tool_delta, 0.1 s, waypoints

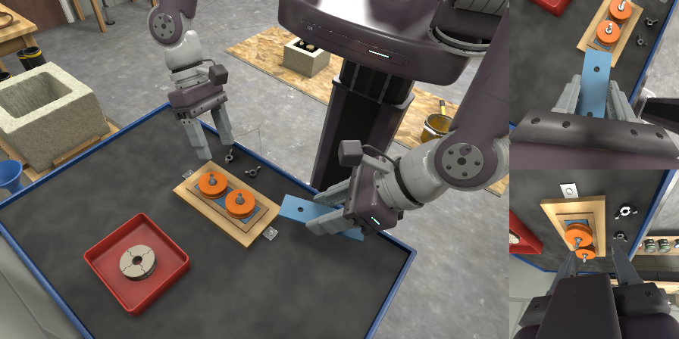R -68 437 440, 30 86 -41, 59 17 79, 57. L 114 424 278, -56 80 20, 35 1 94, 44. Base. Camera 532, 1 75 66, 100 -2 0

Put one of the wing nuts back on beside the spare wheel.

R507528501469516417490 L568513557487501516490 B500501500
